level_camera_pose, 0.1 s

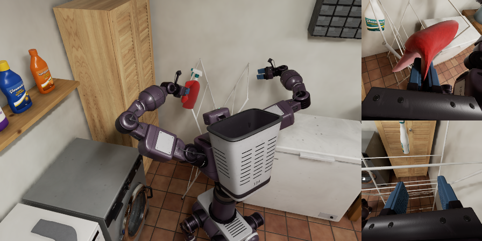R 603 842 1695, -87 33 37, 30 -23 92, 57. L 33 776 1333, 66 46 60, 70 -10 -70, 8. Camera 1299, 0 61 80, 100 1 0
R651711674413533537530477592057 L508694583566546560570490430008

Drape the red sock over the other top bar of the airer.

R651711674413533537530477593057 L524690590571541557565491424005
